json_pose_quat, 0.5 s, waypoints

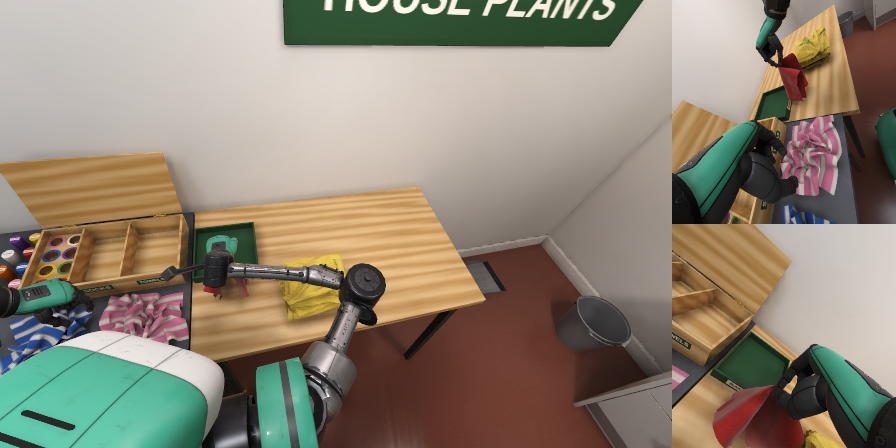R 503 -85 199, 19 1 -98, 98 0 19, 0, tips 15 38 123, 17 53 123, 7 45 63, -10 43 56, -22 42 50. L 409 248 204, 1 0 -100, -51 86 0, 20, tips 15 -22 124, 15 -72 126, 6 -43 74, -10 -40 66, -22 -39 59. Base. Camera -29 -203 971, 60 -24 -76, -26 -96 10
{"right": {"position": [0.503, -0.085, 0.199], "rotation": [0.065, 0.704, 0.703, 0.069], "gripper": 0.000, "thumb": [0.015, 0.038, 0.123], "index": [0.017, 0.053, 0.123], "middle": [0.007, 0.045, 0.063], "ring": [-0.010, 0.043, 0.056], "little": [-0.022, 0.042, 0.050]}, "left": {"position": [0.409, 0.248, 0.204], "rotation": [0.005, -0.267, 0.964, 0.000], "gripper": 0.020, "thumb": [0.015, -0.022, 0.124], "index": [0.015, -0.072, 0.126], "middle": [0.006, -0.043, 0.074], "ring": [-0.010, -0.040, 0.066], "little": [-0.022, -0.039, 0.059]}, "base": [0.000, 0.000, 0.000]}

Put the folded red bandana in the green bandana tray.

{"right": {"position": [0.636, -0.085, 0.105], "rotation": [-0.021, 0.706, 0.707, -0.018], "thumb": [0.016, 0.047, 0.120], "index": [0.018, 0.046, 0.121], "middle": [0.007, 0.044, 0.063], "ring": [-0.011, 0.043, 0.056], "little": [-0.021, 0.041, 0.051]}, "left": {"middle": [0.006, -0.043, 0.075], "little": [-0.021, -0.039, 0.059]}}
